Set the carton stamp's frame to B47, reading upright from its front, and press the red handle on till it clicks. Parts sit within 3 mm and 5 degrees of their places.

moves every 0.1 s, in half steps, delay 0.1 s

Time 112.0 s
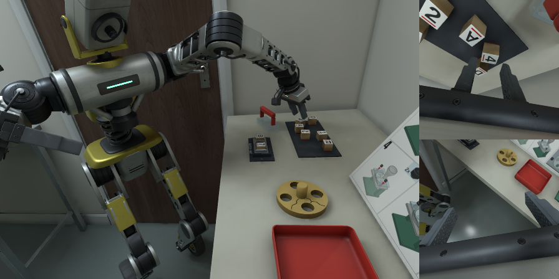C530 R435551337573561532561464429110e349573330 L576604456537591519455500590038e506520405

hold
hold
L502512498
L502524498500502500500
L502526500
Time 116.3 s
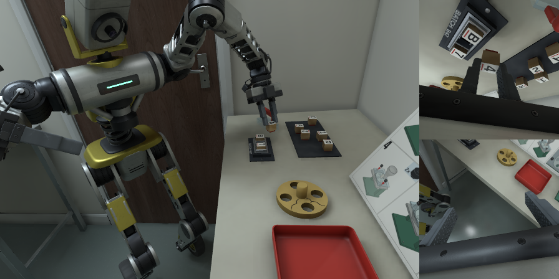C530 R434551337573561532561464429110e349573330 L540597430512591460596500528027e496502409

L472504480500536502500
L473506482500536500500
L471510482500536500500
L475510482500534500500
L485506489500520500500
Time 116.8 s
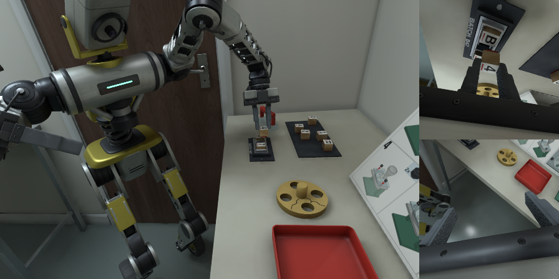C530 R434551337573561532561464429110e349573330 L532599425497591459600500493027e495504407

hold
hold
L500500500
L500504500500500500500
L500516500502500500500
L500530500
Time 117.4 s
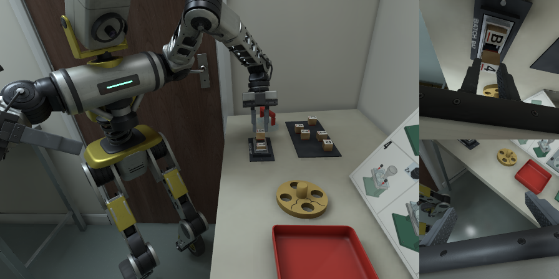C530 R434551337573561532561464429110e349573330 L531600424495591459599500488027e495505406

L500534500502500500500
L500530500
L500524502
L500518500500500498511
L500510500
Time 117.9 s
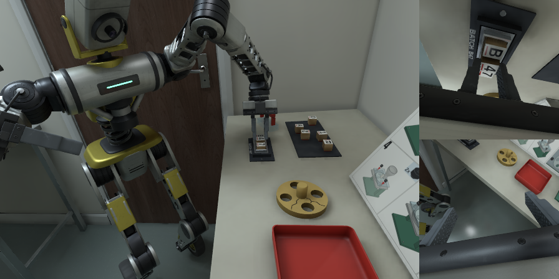C530 R435551337573561532561464429110e349573330 L531608424495591460599500488029e499510405

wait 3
L500500500
hold
hold
L500468504502496500500
L503436512504490500506e463454509
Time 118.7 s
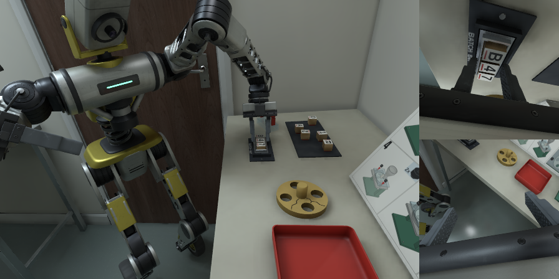C530 R435551337573561532561464429110e349573330 L531604424496592461599500490038e497508405

L513424535506482500500
L525434562506476502500
L533456586508472501500
L538480599508472501500
L540496603508472501500
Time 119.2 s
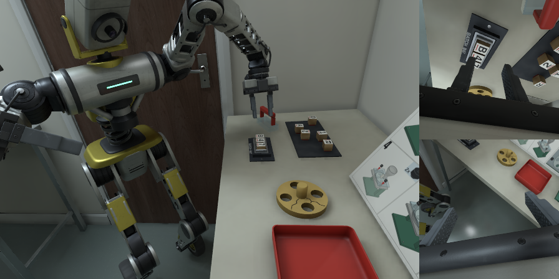C530 R434551337573561532561464429110e349573330 L538591442504594466599500511044e499500413

L540506603508474501500
L535514592508476501500e562512547
L528518574508480501500
L515512543504488500500
L505504514
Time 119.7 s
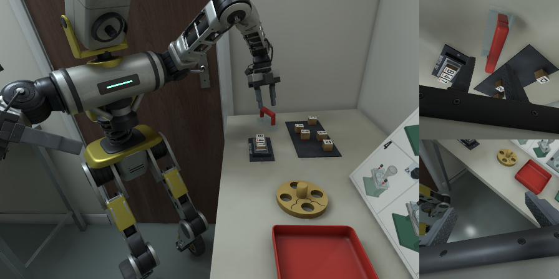C530 R435551337573561532561464429110e349573330 L546594464508596473595500530044e514504424

hold
hold
L502516500
L502530500
L502534500
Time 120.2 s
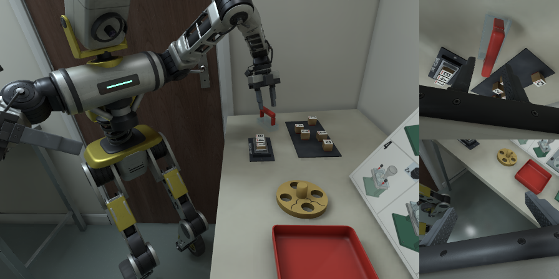C530 R434551337573561532561464429110e349573330 L546598464509596473595500531044e516505424

L500530500
L500524500
L500518500
hold
L500502500
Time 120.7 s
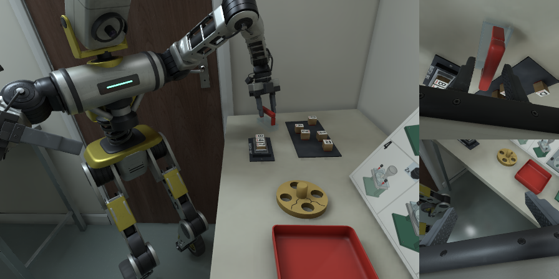C530 R435551337573561532561464429110e349573330 L546603464509596473595500531044e518508425

hold
L500500500500500500460
L500500500500500500460
L500500500500500500473
hold
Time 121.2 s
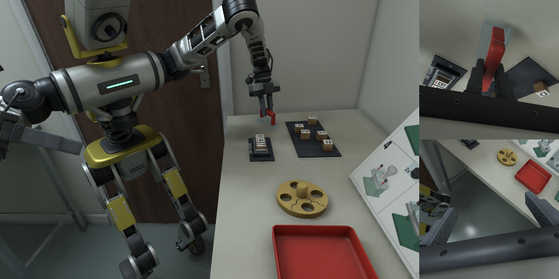C530 R434551337573561532561464429110e349573330 L546603464509596473595500531017e518508425

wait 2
L498468494500506500500
L493438483500512500500
L482434453500520500500
L472448426500524500500
L465470408500526500500
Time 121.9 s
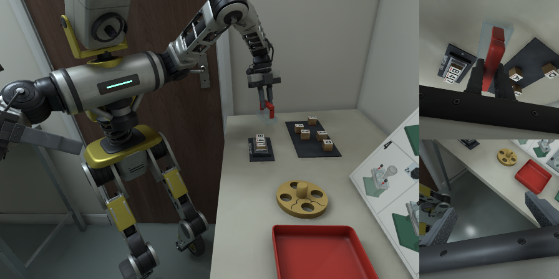C530 R435551337573561532561464429110e349573330 L543591454505596472598499517017e506502417

L462488401500528502500
L462500399500528502500e420500450
L462504401500526500500
L465510412498524500500e436502471
L472516428498520500500e457492491
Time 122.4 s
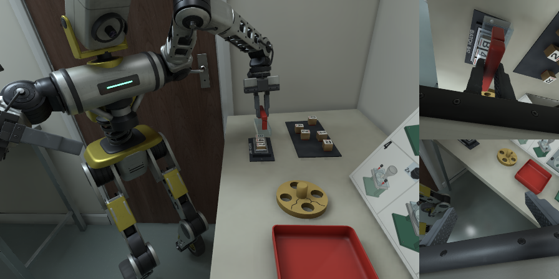C530 R434551337573561532561464429110e349573330 L532591428498596473600500492017e485502404

L485512459e478488502
L495504488500504500500
L500500500
hold
L500502500
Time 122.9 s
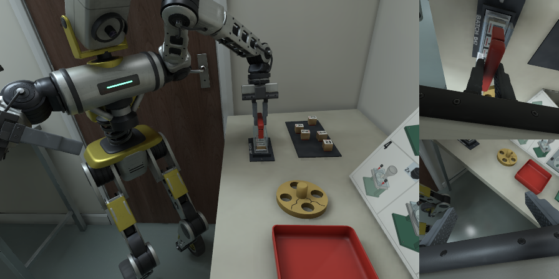C530 R435551337573561532561464429110e349573330 L531592423496596473599500487017e482501404

L502512502
L504524502500498500500
L502528502
L500526502
L500524500
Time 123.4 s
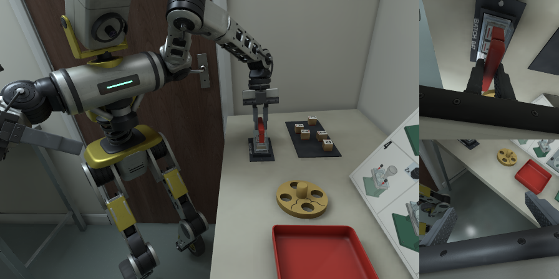C530 R434551337573561532561464429110e349573330 L531598423496596472599500488017e486503403

L500524500
L500522500
L500526502
L500528502
L500526502
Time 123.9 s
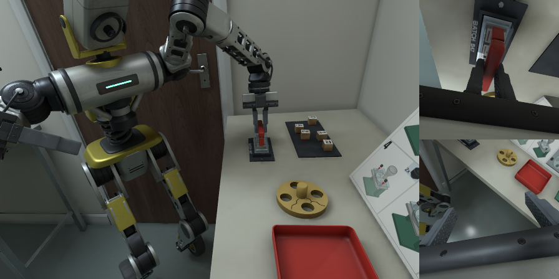C530 R434551337573561532561464429110e349573330 L531599423497596472599499488017e487505403

L500516500
L500506502
L500498502
L500490502
hold
L500492502
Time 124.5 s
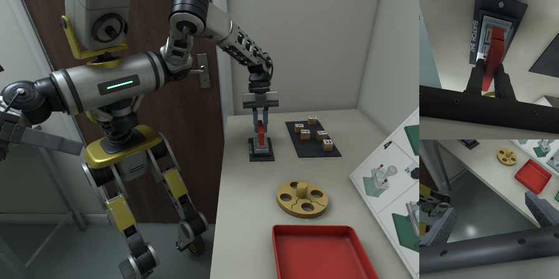C530 R435551337573561532561464429110e349573330 L531598423497596472599500488017e486504403

hold
hold
L500504500
L500508500502500500519
L500508502
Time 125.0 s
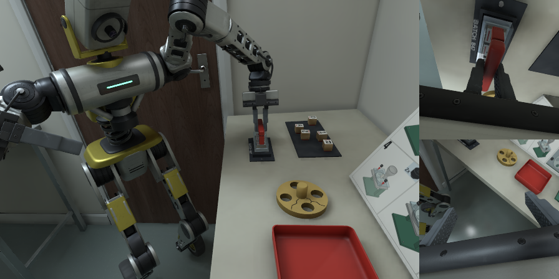C530 R435551337573561532561464429110e349573330 L531599423497596472599500488026e486504402

L500502502500500500500
L500500500
Le503490508
Le510470525
Le518452545
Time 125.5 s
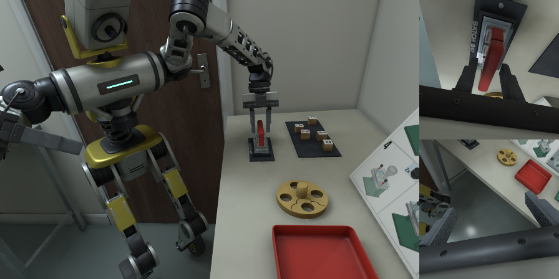C530 R434551337573561532561464429110e349573330 L531599423497596473599500488036e487502405

Le521446559
Le521448563
L500500500e523454564
Le523460566
L500488500500500500540e506470546
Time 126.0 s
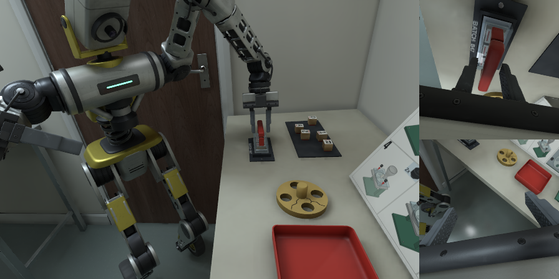C530 R434551337573561532561464429110e349573330 L531599423497596472599500488036e494488422

L500462500500500500540
L494440502500500500540
L487428511500500500540
L477426520500500500532
L470430526
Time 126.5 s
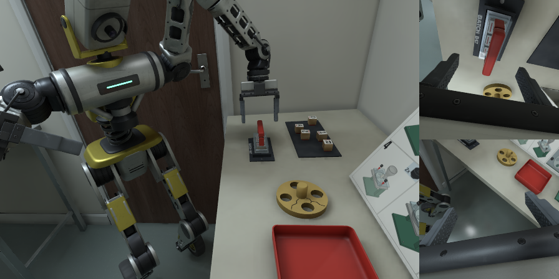C530 R435551337573561532561464429110e349573330 L529586425497596472599500488110e480481425

L466436529
L468444529e442478529
L478460522e458482529
L489482511
L498496500
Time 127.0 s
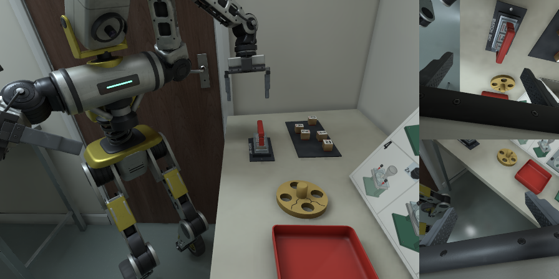C530 R434551337573561532561464429110e349573330 L522571431497596472599499488110e466477430

hold
hold
hold
hold
hold
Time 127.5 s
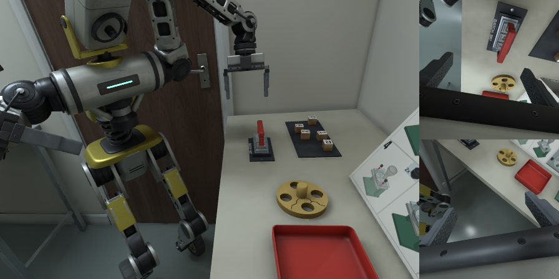C530 R434551337573561532561464429110e349573330 L522571431497596472599500488110e467477430

hold
hold
hold
hold
hold
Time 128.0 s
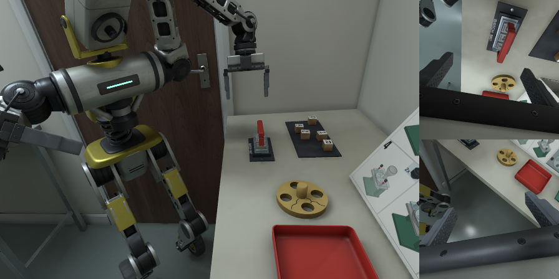C530 R434551337573561532561464429110e349573330 L522571431497596472599500488110e467477430

done
